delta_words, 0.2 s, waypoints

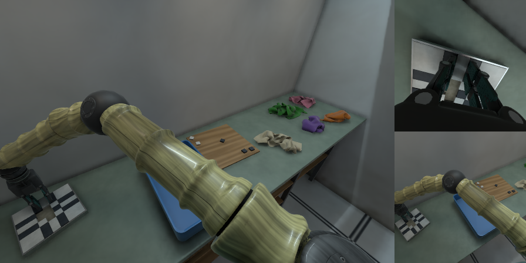R -662 665 407, -1 100 0, 65 0 76, 29. Base. Camera 706, 0 60 80, 100 0 0

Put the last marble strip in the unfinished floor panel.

R up 2 tipaway 0 open 12
